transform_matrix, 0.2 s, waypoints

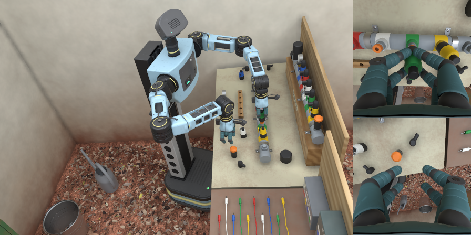R 406 -253 215, -1 0 -100, 12 -99 0, 35, tips 18 -25 131, 19 26 131, -19 25 131, -19 -25 131. L 505 0 157, 0 -1 -100, 33 -94 1, 2, tips 20 9 128, 19 -9 129, -19 -10 130, -19 12 130. Base. Camera 828 -1234 1380, -43 61 -67, 89 41 -20
right matrix: 0.993 0.119 -0.005 0.406 0.119 -0.993 -0.002 -0.253 -0.005 0.001 -1.000 0.215; gripper: 0.035; thumb: 0.018 -0.025 0.131; index: 0.019 0.026 0.131; middle: -0.019 0.025 0.131; ring: -0.019 -0.025 0.131
left matrix: 0.943 0.333 -0.004 0.505 0.333 -0.943 -0.010 0.000 -0.007 0.008 -1.000 0.157; gripper: 0.002; thumb: 0.020 0.009 0.128; index: 0.019 -0.009 0.129; middle: -0.019 -0.010 0.130; ring: -0.019 0.012 0.130
base: 0.000 0.000 0.000

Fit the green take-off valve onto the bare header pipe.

right matrix: 0.993 0.119 -0.005 0.406 0.119 -0.993 -0.003 -0.253 -0.005 0.003 -1.000 0.215; thumb: 0.018 -0.026 0.131
left matrix: 0.887 0.462 -0.020 0.505 0.461 -0.887 -0.032 0.001 -0.032 0.019 -0.999 0.150; gripper: 0.000; thumb: 0.019 -0.005 0.121; index: 0.019 0.018 0.114; middle: -0.019 0.017 0.113; ring: -0.019 -0.017 0.113
